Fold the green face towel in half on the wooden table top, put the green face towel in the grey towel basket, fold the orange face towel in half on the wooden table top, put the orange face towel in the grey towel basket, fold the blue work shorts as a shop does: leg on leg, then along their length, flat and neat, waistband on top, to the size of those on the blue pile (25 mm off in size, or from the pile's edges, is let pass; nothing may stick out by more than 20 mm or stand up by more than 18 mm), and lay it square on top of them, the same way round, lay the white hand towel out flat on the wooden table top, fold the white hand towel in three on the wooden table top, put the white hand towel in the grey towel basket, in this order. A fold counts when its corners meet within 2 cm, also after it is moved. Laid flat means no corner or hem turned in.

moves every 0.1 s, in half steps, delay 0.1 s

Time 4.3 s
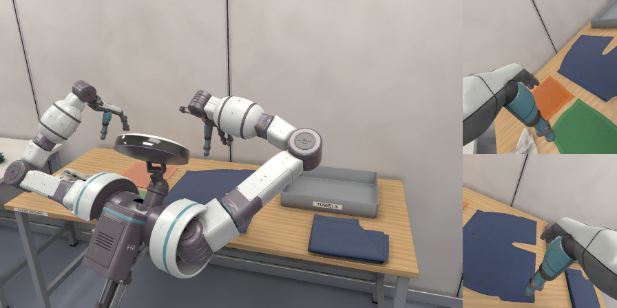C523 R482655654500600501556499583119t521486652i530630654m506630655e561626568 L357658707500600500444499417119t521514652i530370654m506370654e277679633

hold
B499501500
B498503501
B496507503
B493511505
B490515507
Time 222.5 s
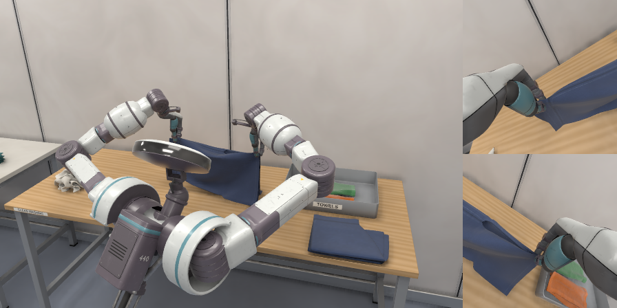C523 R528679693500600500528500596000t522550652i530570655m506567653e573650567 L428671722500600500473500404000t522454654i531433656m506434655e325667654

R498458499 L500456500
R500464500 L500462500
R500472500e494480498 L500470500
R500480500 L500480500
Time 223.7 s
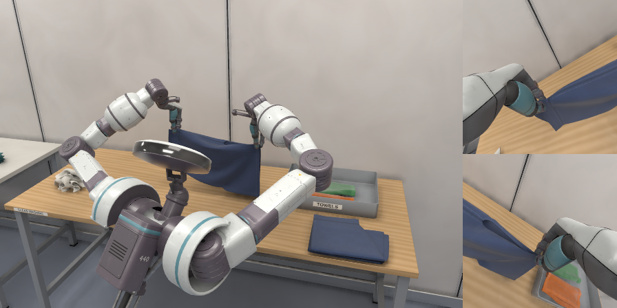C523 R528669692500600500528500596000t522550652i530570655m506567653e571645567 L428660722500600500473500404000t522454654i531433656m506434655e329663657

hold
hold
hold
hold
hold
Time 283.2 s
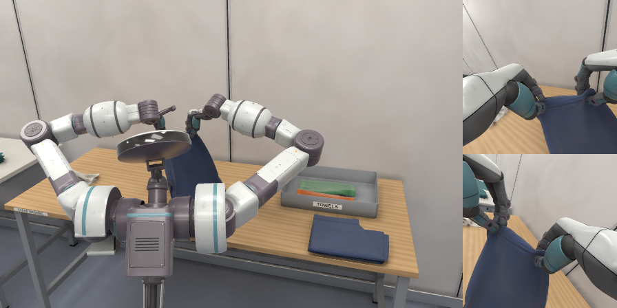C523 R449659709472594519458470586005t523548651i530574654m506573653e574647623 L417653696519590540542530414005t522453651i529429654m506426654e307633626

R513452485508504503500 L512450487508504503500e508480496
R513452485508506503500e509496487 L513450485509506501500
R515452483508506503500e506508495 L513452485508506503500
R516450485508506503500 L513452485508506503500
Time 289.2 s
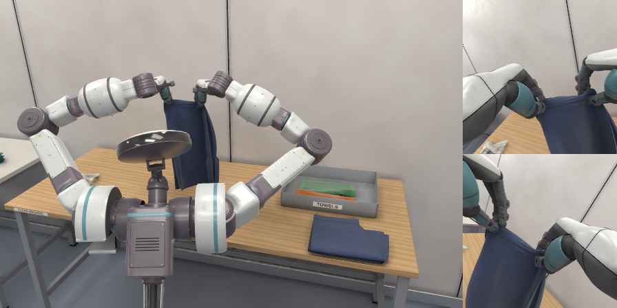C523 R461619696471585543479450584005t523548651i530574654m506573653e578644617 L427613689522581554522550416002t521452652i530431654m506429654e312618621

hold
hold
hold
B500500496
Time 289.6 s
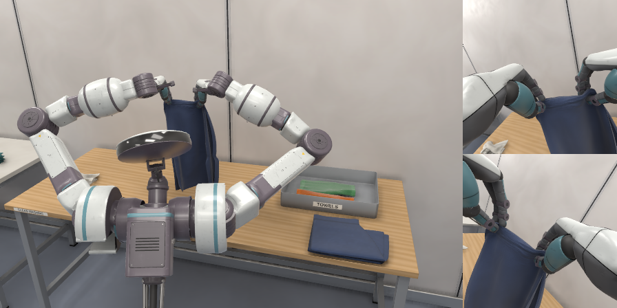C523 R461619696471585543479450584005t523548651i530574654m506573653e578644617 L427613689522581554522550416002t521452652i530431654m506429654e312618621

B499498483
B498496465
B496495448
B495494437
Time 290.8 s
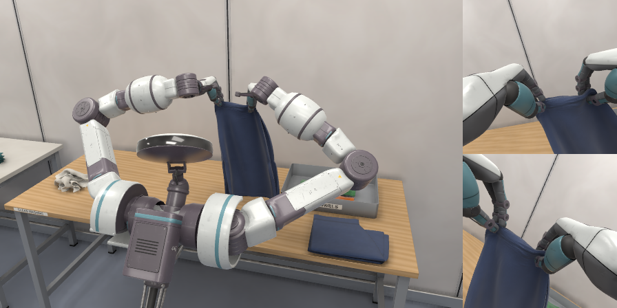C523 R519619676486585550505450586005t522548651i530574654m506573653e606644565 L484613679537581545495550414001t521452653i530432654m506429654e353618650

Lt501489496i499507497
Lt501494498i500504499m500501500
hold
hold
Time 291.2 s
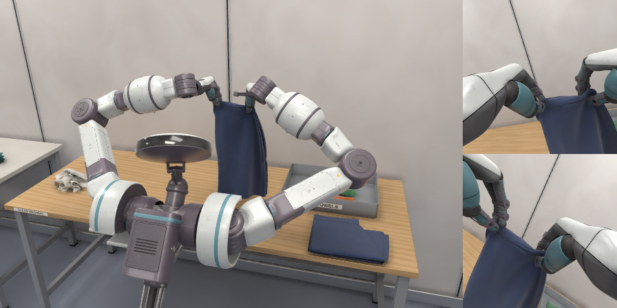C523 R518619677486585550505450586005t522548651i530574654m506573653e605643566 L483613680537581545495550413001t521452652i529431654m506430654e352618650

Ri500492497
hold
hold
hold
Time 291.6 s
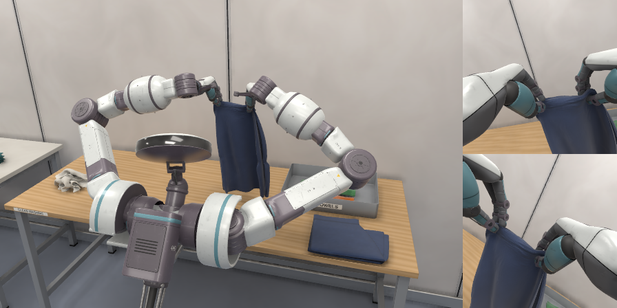C523 R518619677486585550505450586005t522548651i530573654m506573653e605643566 L483613680537581545495550414002t521452653i530431654m506429654e353618650

R498500506 L499498509
R497500515500502500500 L497498518500502500500
R493502527500504500500 L495498531500504500500
R491502533500506500500 L492496539500506500500
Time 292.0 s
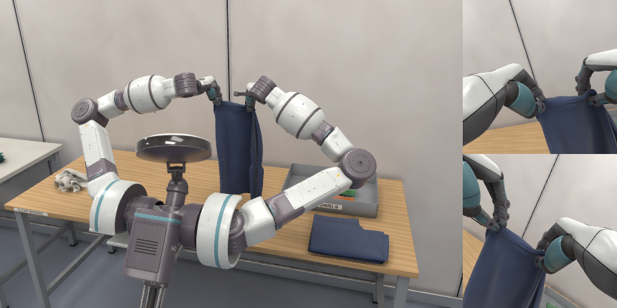C523 R518619678486585550506450586005t522548651i530573654m506573653e605643567 L483613681537581545495550414001t521452653i530431654m506429654e352619650

R490500535500508500500 L491494543500508500500i500505498
R490498535501508498500 L492494541500508500500e487524508
R491500536501506498500 L494494542501506498500t501491497i500506498e490526510
R491502536500506500500 L494494542501506498500t501493498i500504498
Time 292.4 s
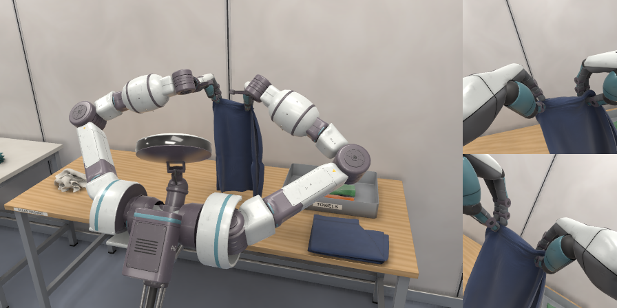C523 R516619685488585551510450586005t522548651i530573654m506573653e602642573 L482612690539582543490550414001t521452653i530432654m506429654e349622651

R491502536500506500500 L493496544500506500500i500504499
R490500535503506500500e482486524 L491496543500506500500
R492500534503506500500 L492494541501506498500t501491497i499506498
R491500533500506500500 L493492540501506498500t501490497i499507498m500502499
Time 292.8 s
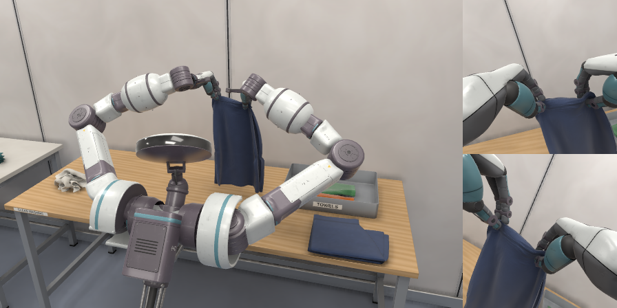C523 R514620693491585551513450586005t522548651i530573653m506573653e598640579 L480612699540582541486549414001t521452653i530431654m506429654e347626652

R491502536500508500500 L494494542501506498500t501488496i499508497m500503499e497520508
R491500536500508500500 L493494544501508498500t502486496i500509497
R491502536501506498500 L493496544500508500500t502488496i500507497
R490500535501506498500 L492494541500506500500t501489497m500502499
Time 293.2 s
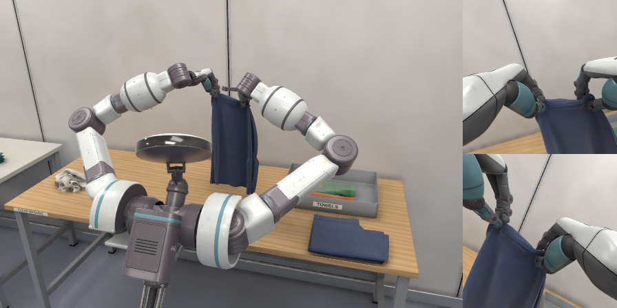C523 R512620700493586551518451585005t522548651i530573653m506573653e594638585 L479611707543582539482550415001t521452653i530432654m506430654e346630653

R491502533500506500500 L493494540501506498500t501488496i499508497
R492500534502506501500 L492494541501506498500t501486496i499509497m500503499
R492502531501506498500i499492498e480490520 L492494539500506500500t502485495i499510497e501514508
R492500529501506498500e483488517 L494494532500504500500i500511496m500504498
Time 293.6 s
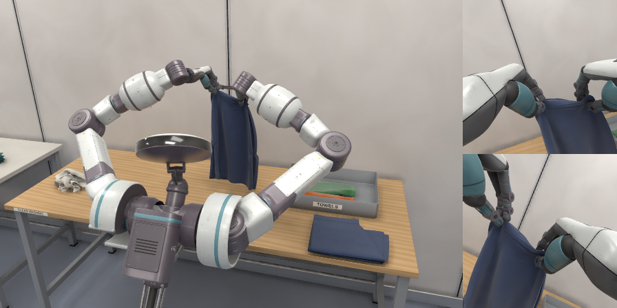C523 R510620707495586552521451584005t522548651i530573653m506573653e590637591 L478610716545582537478550416001t521452653i529431654m506430654e346631654

R493498520 L495496524501504498500t502484495
R498500513t501510497m500496499 L497496515
R501500506500502500500 L497496508
hold
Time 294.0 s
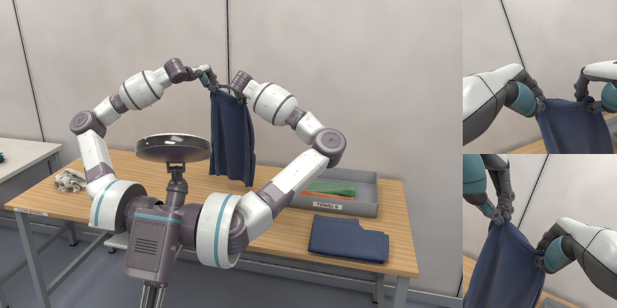C523 R509621712497585552523450584005t522548651i530573654m506573653e587635594 L477609722546582535476550417000t521452653i530432655m506430653e346633655

Ri500491497 Lt502484494
Rt501511497 Li499512496
hold
hold
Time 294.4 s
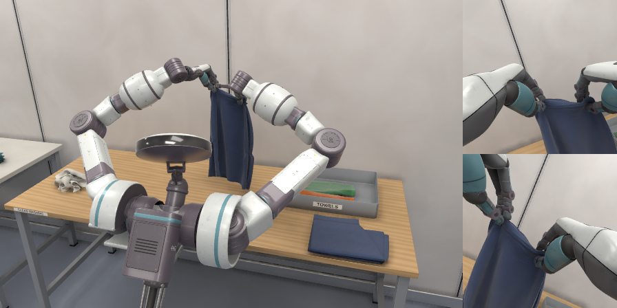C523 R509621713497586552524450583005t522548651i530573654m506572654e586635594 L477609722546581536476550417000t521451653i530431655m506430653e346633655

R500500500m500496498
Rt501511496 Lm501504499
hold
hold
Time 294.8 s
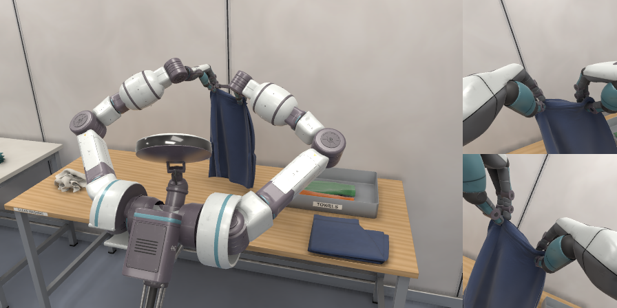C523 R509621713497586552524450583004t522548652i530573654m506572654e586635594 L477609722546581536476550417000t521452653i530432655m506430653e346633655

Ri499490497
Lm500504498
Rm500496499
hold
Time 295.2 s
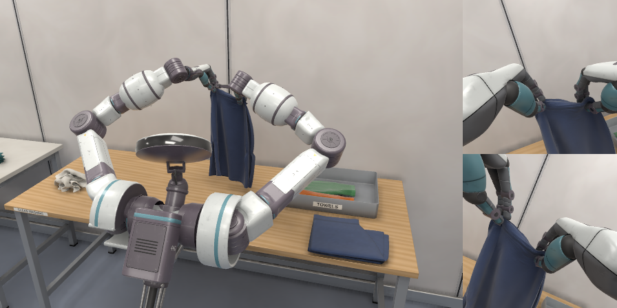C523 R509621713497585552524450583004t522548652i530573654m506572654e586635594 L477609722546581536476550417000t521452653i530432655m506431654e346633655

hold
Rt501512496m500496498
hold
hold
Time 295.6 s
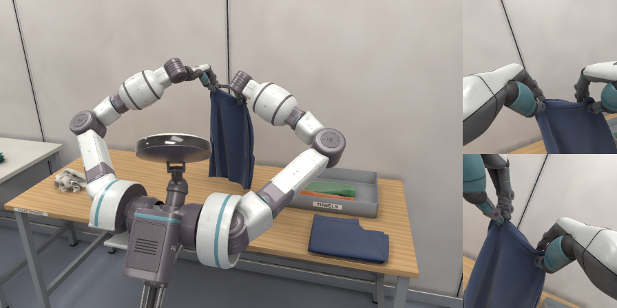C523 R509621713497585552524450583004t522548652i530573654m506572654e586635594 L477609722546581536476550417000t521452653i530432655m506431654e346633655

hold
hold
hold
hold
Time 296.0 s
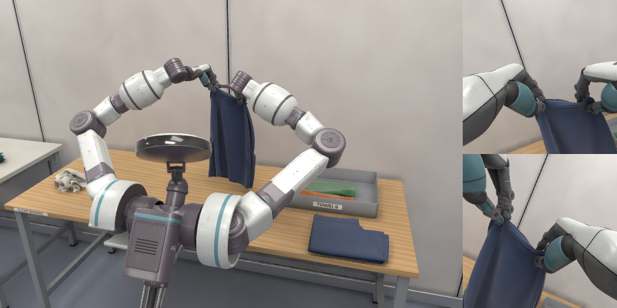C523 R509621713497585552524450583004t522548652i530573654m506572654e586635594 L477609722546581536476550417000t521452653i530432655m506431654e346633655

hold
hold
hold
hold
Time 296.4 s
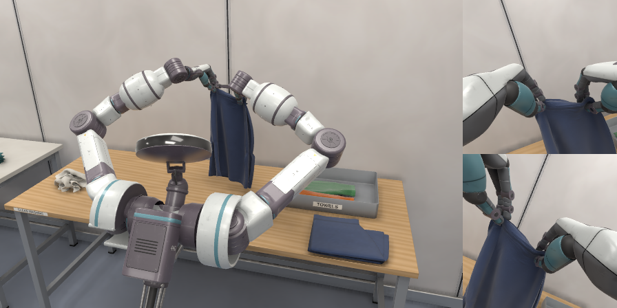C523 R509621713497585552524450583004t522548652i530573654m505572654e586635594 L477609722546581536476550417000t521452653i530432655m506431654e346633655

hold
hold
hold
hold
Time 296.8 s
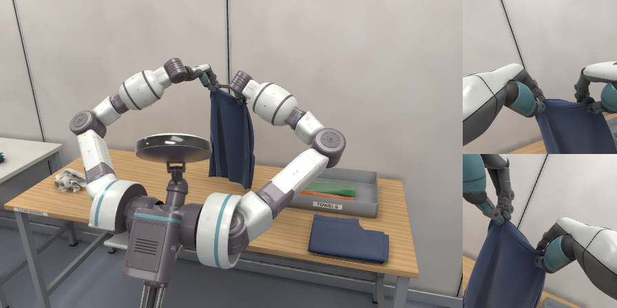C523 R509621713497585552524450583004t522548652i530573654m505572654e586635594 L477609722546581536476550417000t521452653i530432655m506431654e346633655

hold
hold
hold
hold
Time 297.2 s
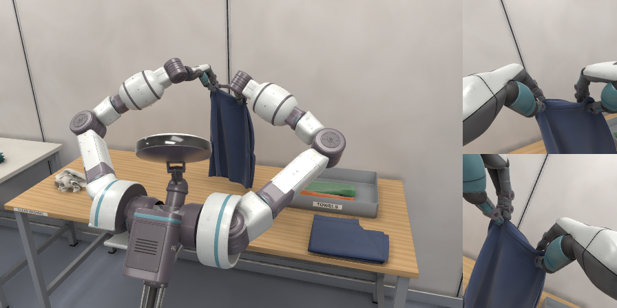C523 R509621713497585552524450583004t522548652i530573654m505572654e586635594 L477609722546581536476550417000t521452653i530432655m506431654e346633655

hold
hold
hold
hold
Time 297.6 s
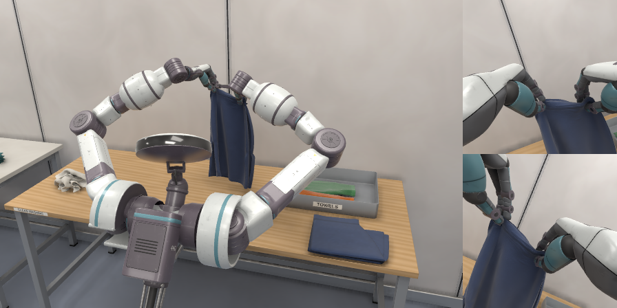C523 R509621713497585552524450583004t522548652i530573654m505572654e586635594 L477609722546581536476550417000t521452653i530432655m506431654e346633655

hold
hold
hold
hold
hold
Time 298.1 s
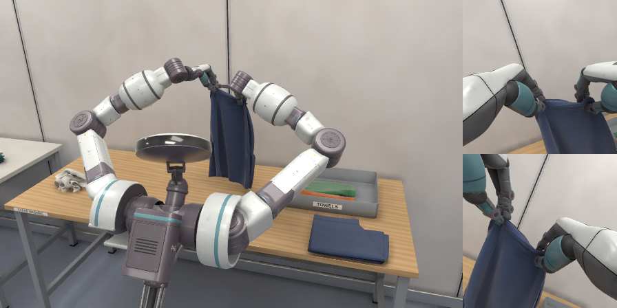C523 R509621713497585552524450583004t522548652i530573654m505572654e586635594 L477609722546581536476550417000t521452653i530432655m506431654e346633655

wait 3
R491498491 L489498492
R479500482 L479500482
R465498470 L462498470499500502500
R457498461e493484500 L453500463e461508482
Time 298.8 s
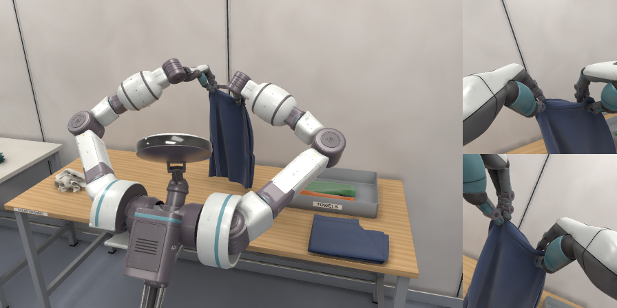C523 R506621710497585552524450583004t522548652i530573654m505572654e586635594 L475609720546581536476550417000t521452653i530432655m506431654e344634654

R453498459497500500500e491480499 L448500459e455512480
R453502459e489482502 L451502459e455510477
R455502460e487492511 L453504459497500500500e456510475
R456502458e485510524 L453506459e456510475
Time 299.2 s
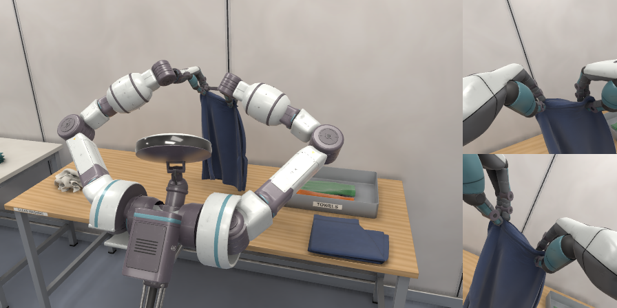C523 R496621702496586551524451584004t522548652i530573654m505572654e584632594 L464610711545582536476550417000t521452653i530432655m506431654e335635650

R456502458497500500500e485510524 L452504460e457508474
R456502458e485496514 L453504459497502500500e457510474
R456502458e485484507 L455506457496502502500e460510473
R457502457497500500500 L455506457e463514476
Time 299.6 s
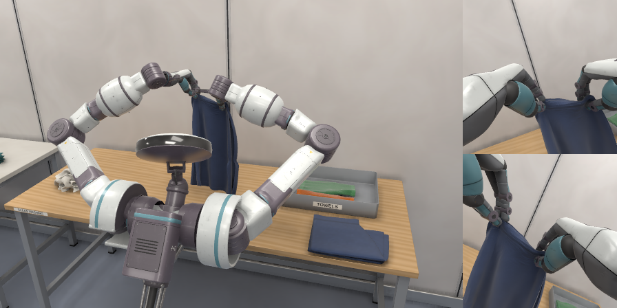C523 R487622693496586551524452584004t522548652i530573654m505571654e582633598 L455611703546582534476548416000t521452653i530432655m506431654e326638644

R459504455 L455508457496500502500
R457504454494500501500 L453510456
R454508451494500501500 L449510451496500502500
R452512447494500501500e477476508 L449512448494500501500
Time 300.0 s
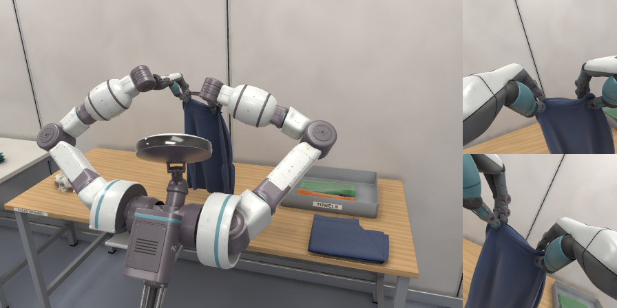C523 R478623684495587549525454585004t522548652i530573654m505571654e578629600 L446613694545583533475547415000t521452653i530432655m506431654e318641638

R458516452494500501500 L455518453493500502500
R469518465494500501500 L466522465493500502500
R489528487494500501500 L487528488e484518491
R507534510 L505536511e496520505
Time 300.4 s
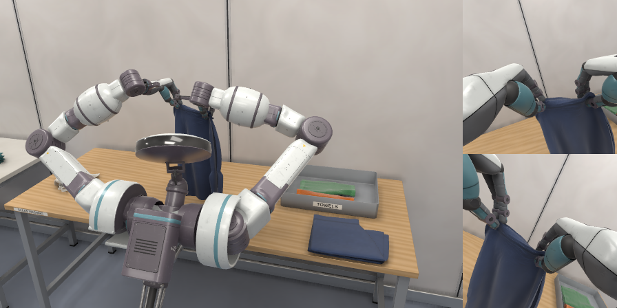C523 R470626675495589546525457587004t522548652i530573654m506571654e575626601 L437617684544585530475543413000t521452653i530432655m506431653e309644631

R522542528 L520544530
R528548540 L528546540
R531544542497500500500 L530542544497500500500
R530538544e517532500 L528536543497500500500
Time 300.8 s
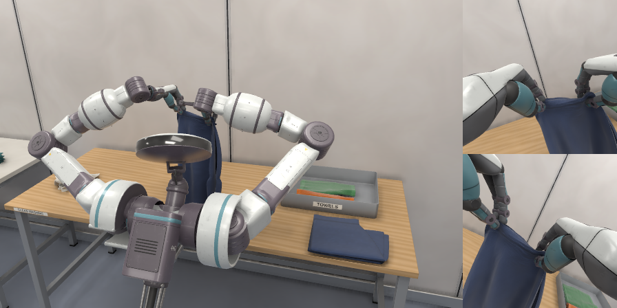C523 R474635681495589545525458587004t522548652i530573654m506571654e577631603 L441626690544585529475542413000t521452653i530432655m506431653e310647633

R528532543497500500500e517526497 L527532544497500500500
R530530544497500500500e514524498 L529528546497500500500
R530528547497500500500 L529526548497500500500
R532528548 L529526548497500500500e527506527
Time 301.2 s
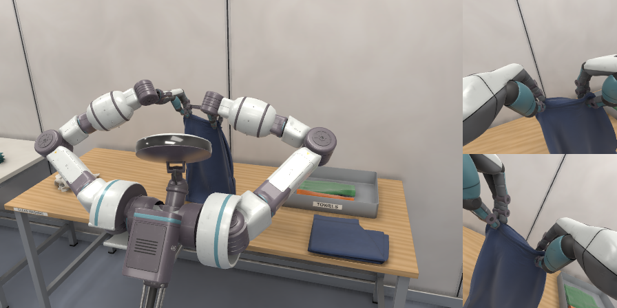C523 R480642690494590542525460588004t522548652i530573654m506571654e580637603 L447633700543586526474540412000t521452653i530432655m506431653e314648638

R531528550497500500500 L528526550e527508527
R528526550 L527526552497500500500t502486495i500510496m500503499e529510528
R528524550499500502500 L525524550t502484495i500511496m500504499
R526526549499500502500 L524524552t502483494
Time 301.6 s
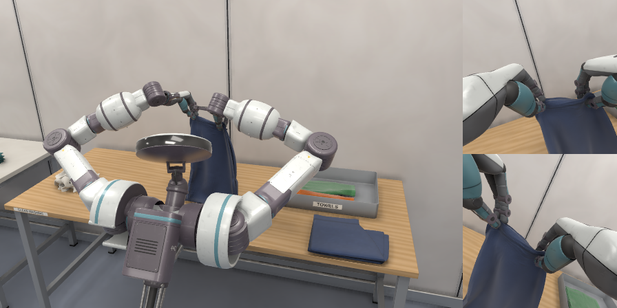C523 R485648700494591541525462589004t522548652i530572654m506571654e581643604 L453639710543587524474537411000t521452653i530432655m506431654e320649643

R525522550499500502500e501516506 L524524552499500502500
R522524551497500500500 L522524551
R522524551 L521524550498498499500
R524524552 L521524553498498499500e528510523
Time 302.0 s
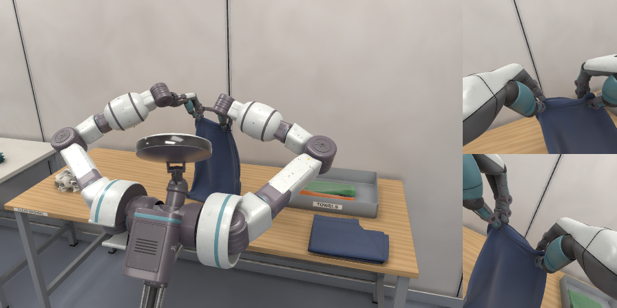C523 R490653710493592538525464590004t522548652i530572654m506571654e581647605 L458644721542588523473536411000t522452653i530432655m506431654e326650648

R524522552499500502500 L521522553e528512523
R522522551 L521522553499500502500t501485495i499510496e532508524
R517520547 L517518547t501487496i499509497m500503499e524506518
R515518541500500500500 L514516542t501485495i499510496e523508517
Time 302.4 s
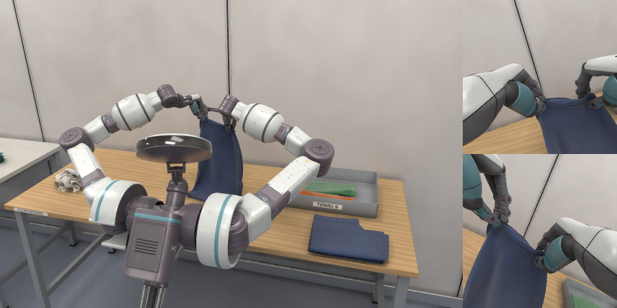C523 R495658721493593537526466590004t522548652i530572654m506571654e580651608 L462649732541588522474534410000t521452653i530432655m506431654e332651653

R512512531 L509510531t502483494i499511496m500504498
R507508520 L506508522498500499500t502482494
R505502511 L503504512
hold
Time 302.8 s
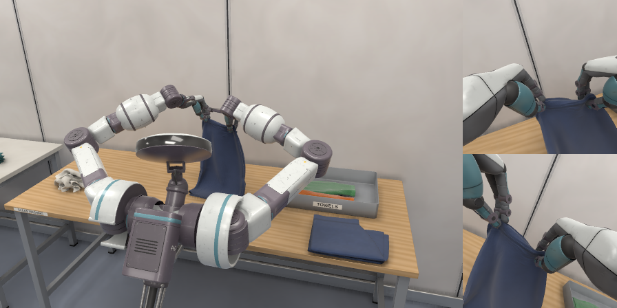C523 R497660727493593537526466591004t522548652i530572654m506571654e579653610 L464652738542588521474534410000t521452653i530432655m506431654e336652656

Lt502485495i500510496
Lt501490497i500507497m500502499
Lt501492498i500506498m500501500
hold
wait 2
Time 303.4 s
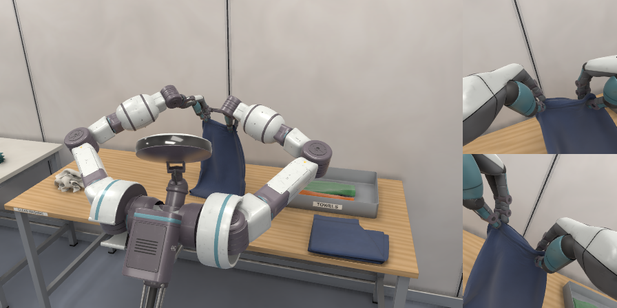C523 R497660727493592537526466590004t522548652i530572654m506571654e579653610 L464652738542588521474534410001t521452654i530432655m506430655e336652656

Lt501491497
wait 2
R497496488 L495496486
R492490474 L488492472
R485484457e507482488 L481488454t501490497i499507498m500503499
R480480446 L478486442t501488496i499508497
R481480441 L477486436t501487496i499509497
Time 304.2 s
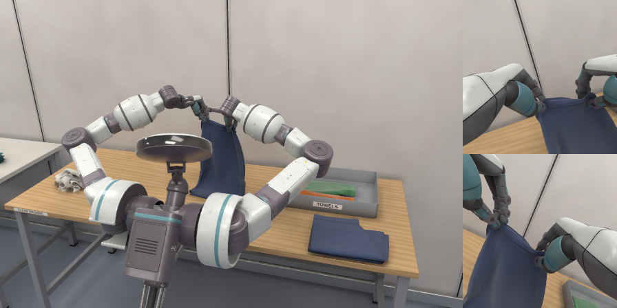C523 R495659723492592537526466590004t522548652i530572654m506571654e580652609 L462651734542588521474534410001t521452654i530432655m506431654e333652654

R480482443 L477488436t502485495i500510496m500504498e468496476
R480486443 L478492439t502483495i500511496e465504477
R478488442 L478494439t502482494i499512496m501505498e469502478
R478490439 L476494438e469498475
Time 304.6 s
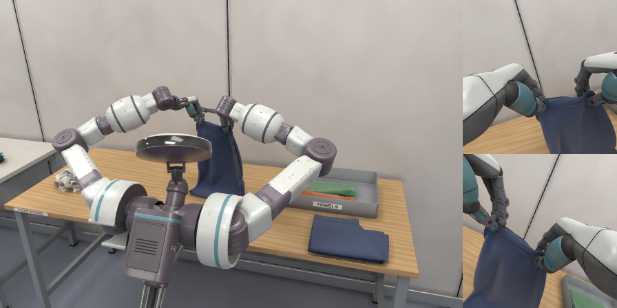C523 R491656712493592538526465590004t522548652i530572654m506571654e582649605 L458649722542588522474534410000t521452653i530432655m505431654e325652649

R479490437497500500500 L477496436i499513495e469500475
R479490437 L476496438499500502500t502482494m500505498e470502476
R478492439496500499500 L476498438
R478494439 L476498438496500502500
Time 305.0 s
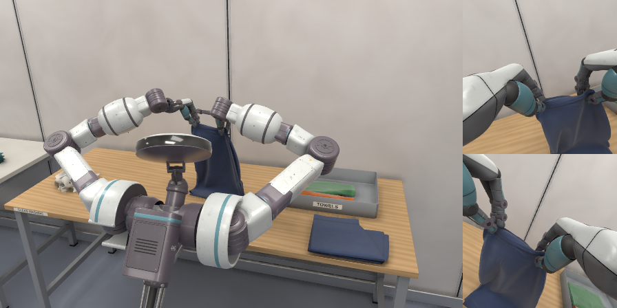C523 R486653698492592538526466590004t522548652i530572654m506571654e584646603 L453648707542588522474534410000t521452654i530432655m506431654e319652643

R478494439497500500500e503482490 L477498436
R479496437497500500500e501478488 L477498436
R480494439496500499500 L479498437496502502500
R481496441 L479498445
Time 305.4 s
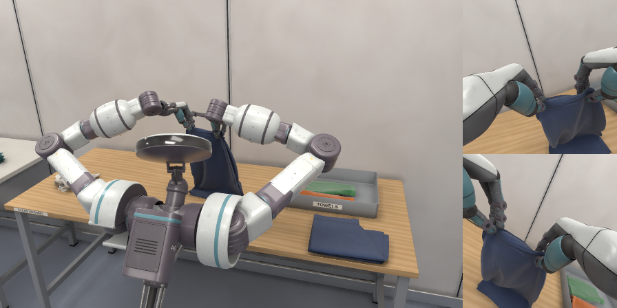C523 R482653685492593536526467591004t522548652i530572654m506571654e584643601 L448647694541589521474533409000t521452654i530432655m506431654e313652638

R482498450497500500500 L483500453e485504484
R487498463 L486502465497500500500
R492498474497500500500 L490500476
L495500486
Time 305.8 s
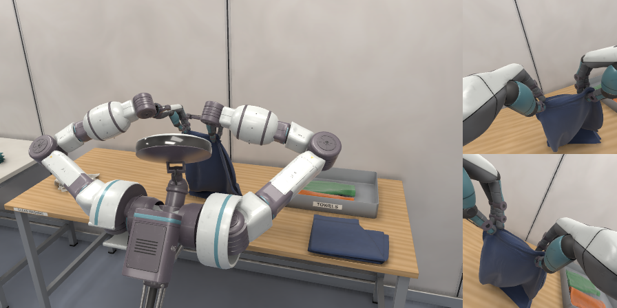C523 R478652674492593535526468591004t522547652i530572654m506571654e584641600 L445647684541589519474532409000t521452654i530432655m506431654e309652634

R499500494 Lt501486496i499509497m500504499
Lt501491497i499507498m500502499
hold
Lt501490497m500503499
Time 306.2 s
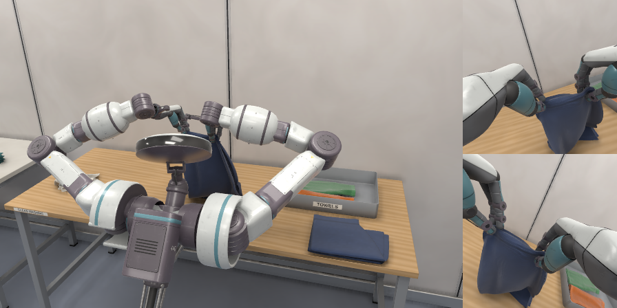C523 R477652672492594534526469591004t522547652i530572654m506571654e584640600 L444647682541589518474531409000t521452654i530432655m506431655e308652633

B495500500
B483500501
B469500502
L495492489 B456500502
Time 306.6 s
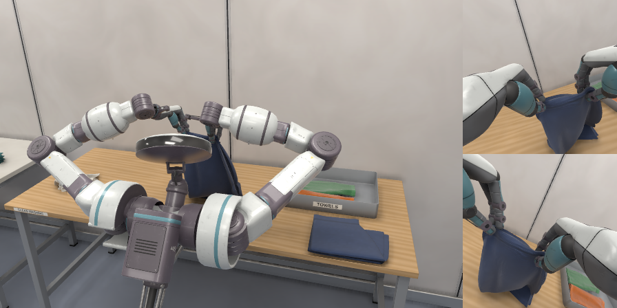C523 R477653671491594533526470592004t522547652i530572654m506571654e583640598 L444648681541590518473530408001t521453654i530433655m505432655e307652630

Lt501487496i500508497 B445499502
Lt501489497i500507498 B438499503
B435499503
B436500503
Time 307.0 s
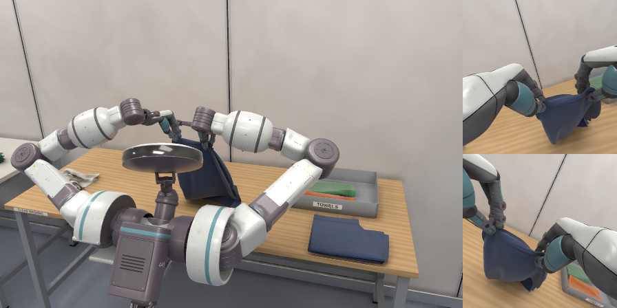C523 R470652650491594534525469592004t522547652i530572654m506571654e576640578 L436647659541589519474531408001t521453654i530433655m505431655e301652609

B441500503
Lt501488497 B448500503
B458499502
Li499508497 B470499501
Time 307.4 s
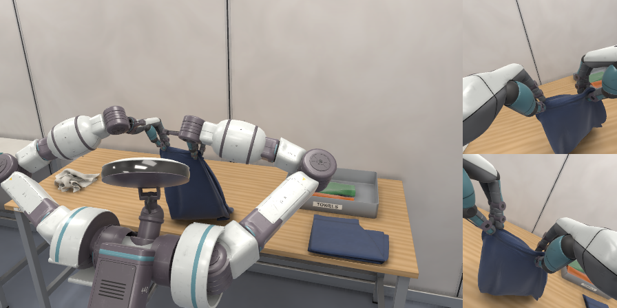C523 R461652625491594534524469592004t522547652i530572654m506571654e569640555 L428647635541589519475531408001t521453654i530433656m505432655e293652583

Lm501504498 B485500501
hold
hold
hold
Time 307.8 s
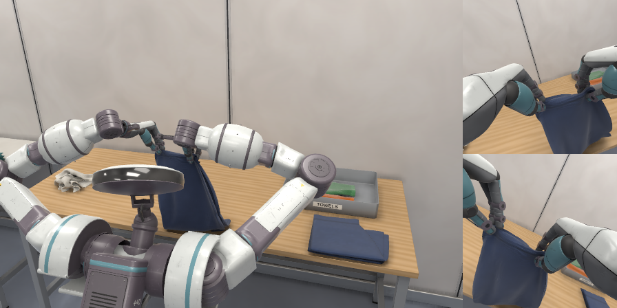C523 R459652617491593534524469592004t522547652i530572654m506571654e567640548 L425647626541589520475531408000t521453654i529432656m506432655e290652575

hold
hold
Lm500504499
hold
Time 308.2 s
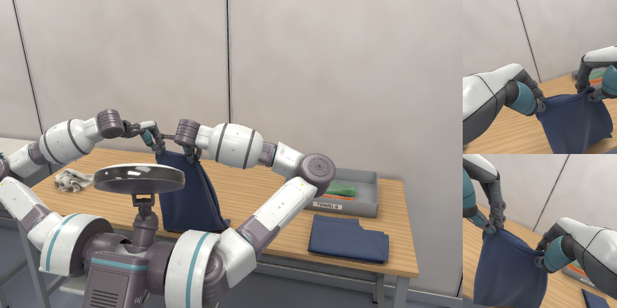C523 R459652618491594534524469592004t522547652i530572654m506571654e567640548 L425647628541589519475531408000t521453654i529432656m506432655e291652576

hold
hold
hold
hold
